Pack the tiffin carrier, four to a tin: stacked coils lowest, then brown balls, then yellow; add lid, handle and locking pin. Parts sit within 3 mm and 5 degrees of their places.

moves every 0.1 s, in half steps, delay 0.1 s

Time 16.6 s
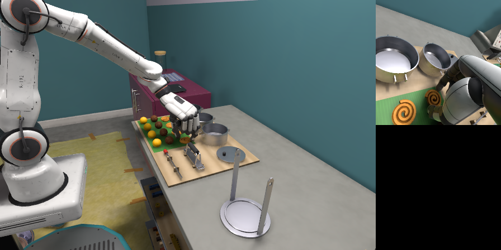C527 R497616461501600500593499463025t521534677i521599679m509561604r486557593l469557582e396499412

R498490500m500501501r500500501
R500480500l501499502
R500474500t500501500
R500480500
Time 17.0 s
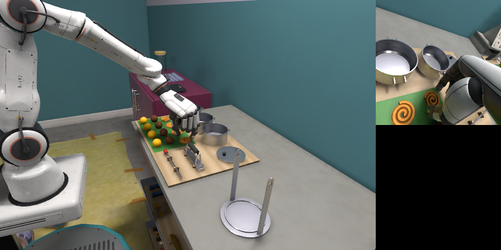C527 R497613461501600500593499463023t521535677i522598678m509562605r486557594l470556584e395498411

R500488500
hold
hold
hold
R502516498
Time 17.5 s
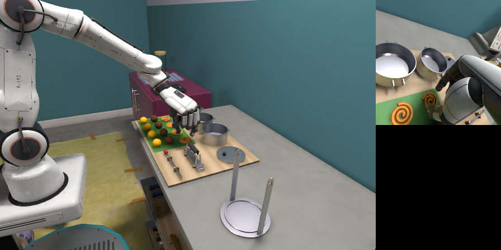C527 R497610461501600500593499463023t521535677i522597678m509562605r486557594l470556584e394498410

R504528496
R502530498
R500526498
hold
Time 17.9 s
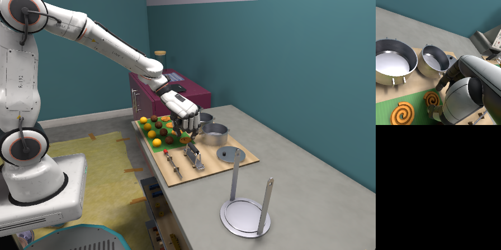C527 R497615461500600500593500463023t521536677i522597678m509562605r486557594l470556584e396498412

hold
hold
Rt500505500i500494500
hold
Ri500493500
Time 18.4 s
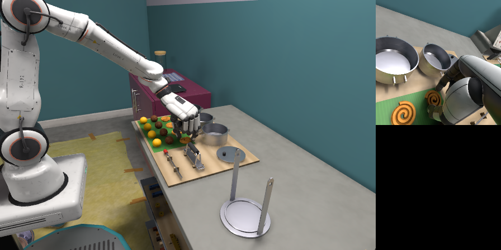C527 R497616461501600500593499463021t521536677i522596679m509562605r486557594l470556584e396499412

Rt500506500i500499500
Ri500500499
Rt500506500
Rt500506499
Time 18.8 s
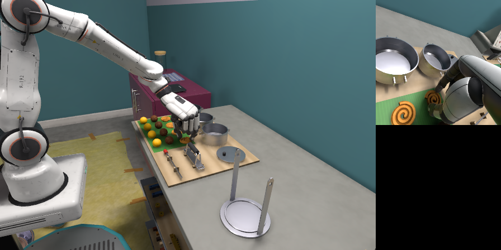C527 R497616461501600500593499463016t521540677i522593679m509562605r486557594l470556584e396499412

Rt500506499
R500508498t500506499
Rt501502500i500499500
Rt501505499i500495499m500500496r500501497l500500498
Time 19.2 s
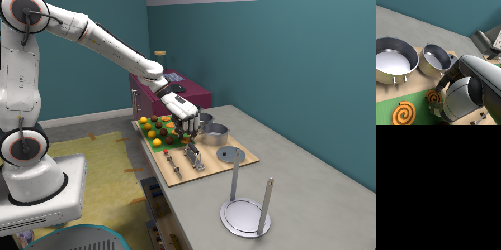C527 R498616461501600500593500463012t521545677i522593678m509562606r486557594l470556584e396499412

Rt501507498i500493498m500499495r500500496l501500496
Rm500500495r500500496
Rm500500495r500500496l501501496
Rm500500496r499500496l501501496
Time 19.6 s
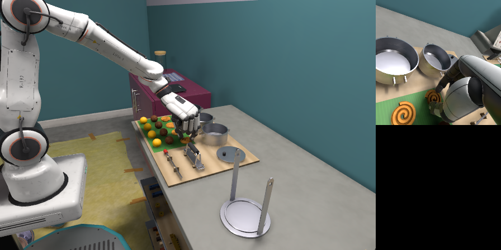C527 R498616461501600500593500463012t521544677i521592678m509562600r486557590l470556581e396499412

Ri501494499m500500496r499500496
Rm500500496r500501496l500501497
R498506498t502514496i502487497m500500496r500501496l500501497
R498504500t503523493i503478493m500501496r500501497l500501498
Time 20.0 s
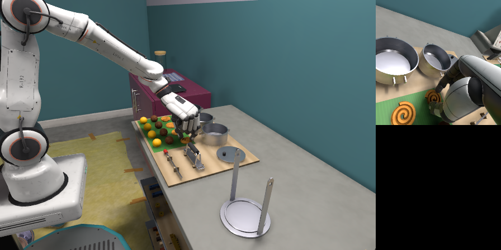C527 R498616461501600500593499463012t521544676i522592678m509562595r486557585l470557576e396499412

R500502500t503521494i503481494m500500499r500501500
Rt501509497i501491497m500500503r500499503l501499502
Rt501495500i500502500m500500507r500499508l501498508
Rt501491500i499506500m500500506
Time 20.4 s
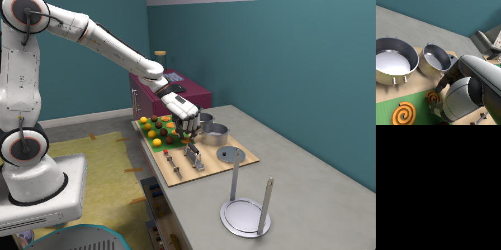C527 R498616461501600500593499463010t521545676i522591677m509562594r486557585l470557576e396499412

Rt501489501i499507501r499500505l500499505
Rt500490501i499504501m499500503r500500503l500500503
Rt500495500m499500503r500500503
Rt500501500m500500503
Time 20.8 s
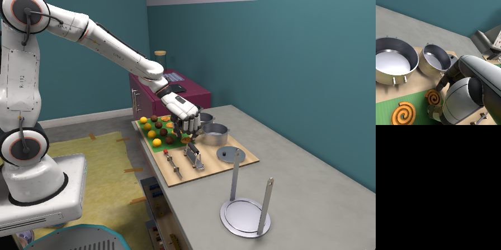C527 R498616461501600500593499463025t521534677i521598678m509562600r486557592l470556584e396499412

R498496500m500500503
R498484500502500500500m500500503
R498476500m500500503
R500476498
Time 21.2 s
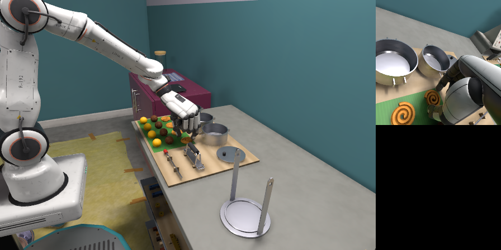C527 R498613461501600501593500463023t522536677i521598679m509562604r486557594l470556584e396498411

R500484500
hold
hold
hold
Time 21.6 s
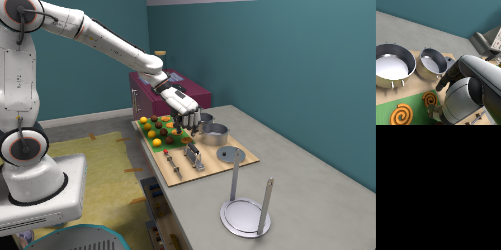C527 R498610461501600501593500463023t522536677i521598679m509562605r486557594l470556584e394498410

R504514498498500500500
R506526496
R504530498
R502524498
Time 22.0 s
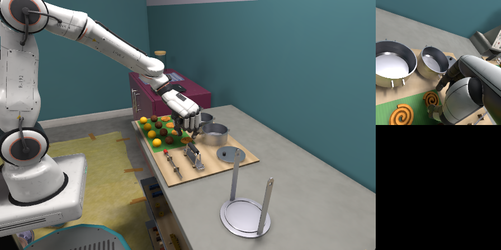C527 R498614461500600500593500463023t522536677i521598679m509562605r486557594l470556584e396498411

R500516500
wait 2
Rt500502500i500495499
Rt500504500i500493499
Rt500504500i500494500
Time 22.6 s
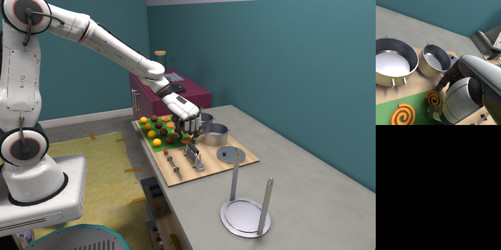C527 R499616461500600500593500463021t521536677i521596678m509562605r486557594l470556584e397499412

Rt500505500i500496500
Rt500505500i500495500
Rt500506500i501494500
Rt501506500i501494500
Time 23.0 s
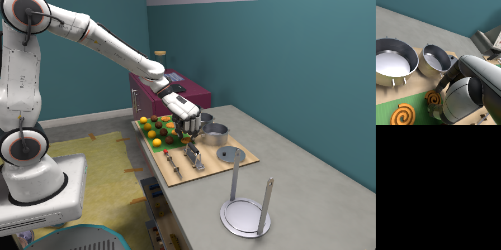C527 R499616461501600500593500463016t521539677i521591678m509562605r486557594l470556584e397499412

Rt500506500i500498500
Rt500503499i500496499
Rt501506498i501492498m500500498r500501498l500500499
Rt501509497i502490497m500499495r500500496l500500496
Rr500500496l501500496
Rm500500495r500500496l501501496
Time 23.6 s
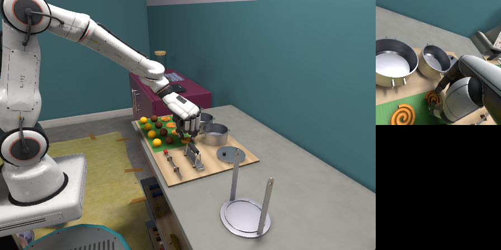C527 R499616461501600500593499463012t521541677i522588679m509562603r486557592l470556583e397499412

Rm500500495r500500496l501501496
Rr500500496
R498504500m500500496r500501496l500501497
R498490500m500500496r499501496l500501497
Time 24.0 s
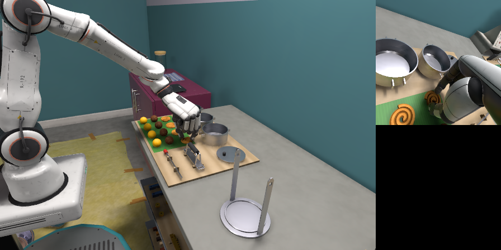C527 R499616461501600500593499463012t521541677i522588679m509562597r486557586l470557578e397499412

R498472500
R500444500t501508498i501492498m500500496r499501497l500501497
R506428500t500505499i500494499m500502498r500502499l500501499
R524430501i500495499m500501501r500502501l500500501
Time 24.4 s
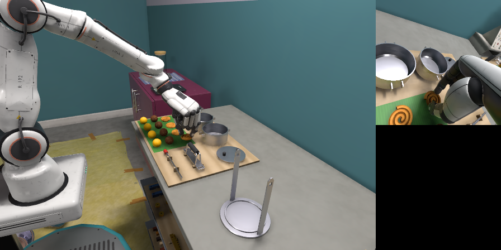C527 R499609461501600500593499463012t521542677i522588678m510562593r486558582l469558574e394498410

R546442503t500506499i500494498m499500503l501499502
R572470504
R590496507t501505499i501495499m500500502r500500501l501499501
R592512510m500500502r500500502l500499502
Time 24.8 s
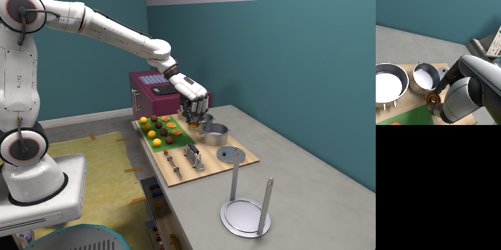C527 R508597462500600500593500463012t521542677i522587678m509562594r486559583l470558576e397499411

R584512507t501506499i501494499
R562508504t501507498r499500500l501500500
R542506503i501493498m500501499r500500498l501501499
R518502501t501508498i501492497m500501497r500501497l500501498
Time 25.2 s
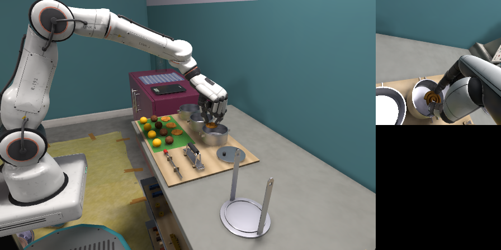C527 R526599464499600500593501463012t521542677i522588679m509562595r486559585l469557577e410504418

Rt501507499i501492498m500501497r500501497l500501498
Rt500506499i500493498
R500502500t500505499i500495499m500500501r500500501l501500500
R500504500m500499502r500499502l501499502
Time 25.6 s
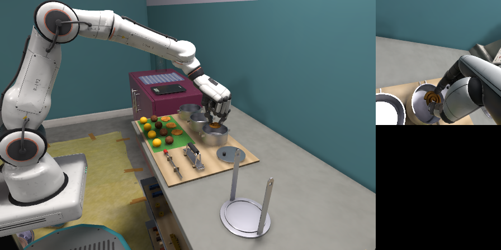C527 R528599464500600500593500463012t521542677i522587679m509563592r486560582l469558575e412505418

R498514500m500499503r500499503
R498528498l500499502
R498544500
R498550500500500498500
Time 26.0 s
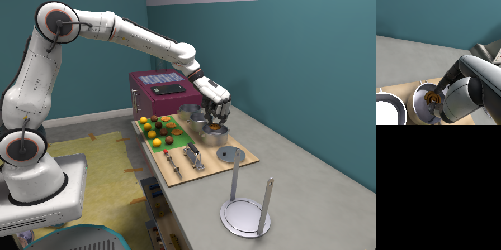C527 R528602464500600500593500463012t521542677i522587679m509562595r486559585l469557577e413505419

R498544500
R498534498
R500524500
R498520498t501505499m500500502r500500501
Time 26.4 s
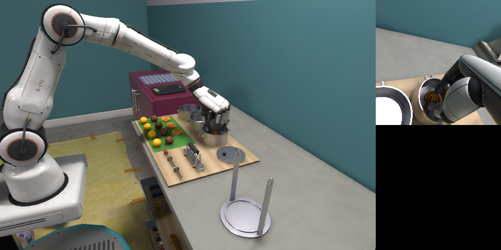C527 R528611464501600500593499463012t521542677i522588679m509562595r486559585l469557577e415507420

Rt501504499i501497499m500500503r500499502l501500502
Rt501501499i500501499m499501505r500500503l500500504
R500500500t500499500i499504500m499501505r499501505l500500504
Ri499504500m500501505
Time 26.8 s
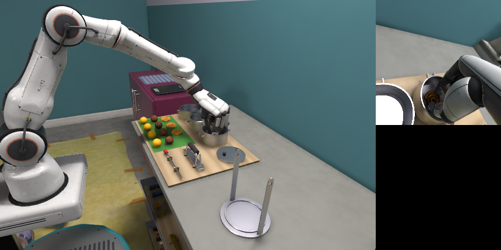C527 R528613464501600500593499463012t521542677i522588678m509562598r486558587l469557579e415507421

Rr500500503l501500502
Rm500500503r500499502l501500502
Rl501499502
Rm500499502r500499501
Rm500499501r500499501
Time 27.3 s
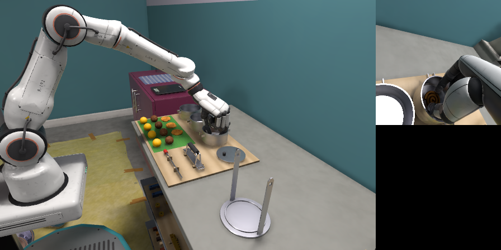C527 R529613464501600500593499463015t521541677i522592678m509562605r486558593l470556584e415507421

Rr500499501
R498498500
R498482500
R500460500t500498500i500501500
R500434498t500495500i500504500
R494424500
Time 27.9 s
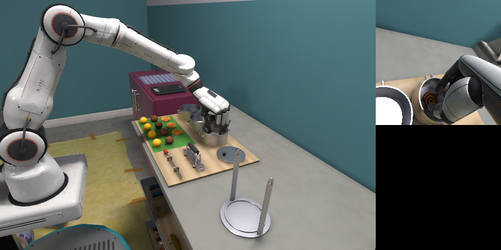C527 R529609464501600500593499463016t521540677i522593678m509562605r486557594l470556584e414506420

R463442512
R430470526
R408496534
R398510538
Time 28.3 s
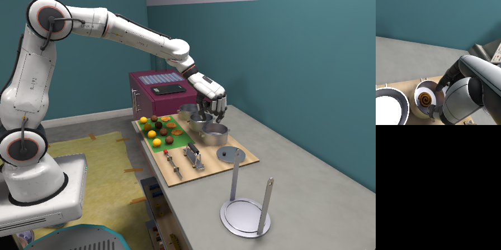C527 R521597466502600500593499463022t521536677i522596678m509562605r486557594l470556584e407503417

R396516538
R396518538
R402524536
R416534531
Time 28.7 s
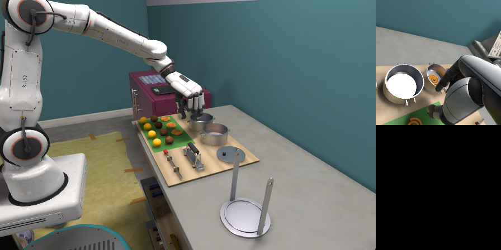C527 R500599474503600500593498463022t521536677i522596678m509562605r486557594l470556584e396499414

R447540519
R475538509
R494526502
hold
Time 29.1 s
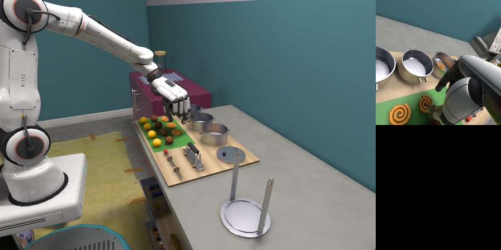C527 R487606479502600499593498463022t521536677i522596678m509562605r486557594l470556584e393499415

hold
hold
R500516500
R502530502
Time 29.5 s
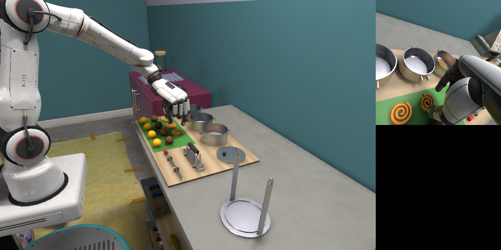C527 R487607479501600500593499463022t521536677i522596678m509562605r486557594l470556584e393499415

R502536502
R502532500
R502528500500500500500
R500522500
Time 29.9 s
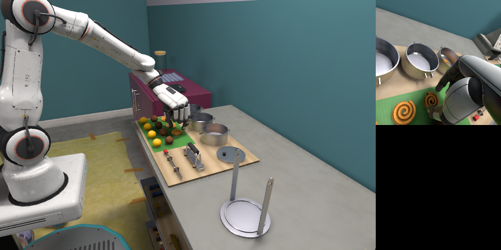C527 R488613479501600500593499463022t521536677i522596678m509562605r486557594l470556584e396500418

R498512500
hold
hold
R500504498t500504500i499496500
Rt500506500i500494500
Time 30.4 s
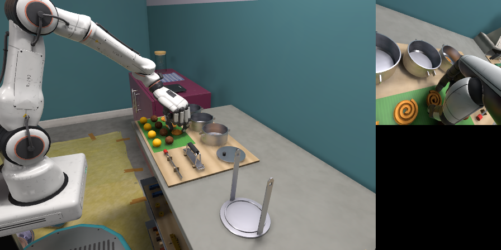C527 R488616479501600500593499463021t521536677i522596679m509562605r486557594l470556584e397500419

Rt500506500i500493500
Rt500507499i500499499
Rt501507499
Rt501506499
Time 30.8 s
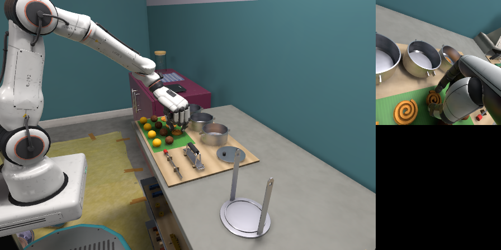C527 R488616479501600500593499463014t521541677i522592678m509562605r486557594l470556584e397500419

Rt501500500i500499500
Rt501504499i501495499m500500498r500500499l500500499
Rt501507498i501492498m500499495r500500496l501500496
Rl501501496
Rm500500495r500500496l501501496
Rm500500495r500500496l501501496
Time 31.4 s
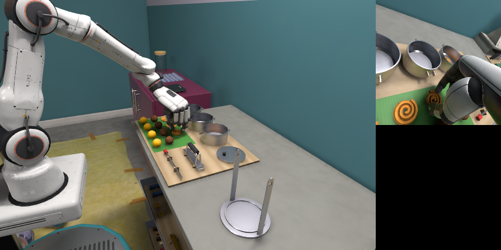C527 R488616479501600500593499463013t521542676i522590677m509561601r486557590l470556581e397500419

Rr500501496
Rt501510498i501491498m500500496r500501496l500501497
R500504500t502519495i502483495m500500496r500501496l500501497
R500502500t502523493i503479493
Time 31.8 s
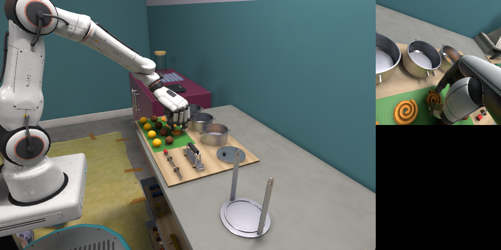C527 R488616479501600500593499463013t521542676i522590677m509561596r486558585l470557577e397500419

R498502500500500500500t502516496i502486496m500500501r500500501l501499501
Rt501503499i501498499m500500503r500498504l500500504
R500502498t500494500i499507500m499500510r500499509l500499504
Rt500492501i499508501
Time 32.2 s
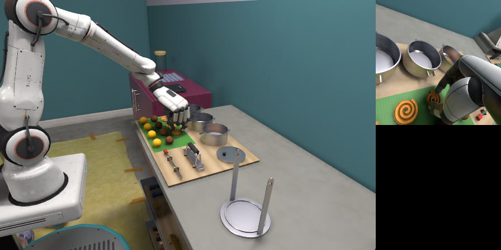C527 R488616479501600500593499463011t521543676i522589677m510561595r486557585l470557577e397500419

Rt500491501l501497505
R498500500t500493501m500500503r500500503
R498490500m500501503r500500502
R500480500t500499500l500501502
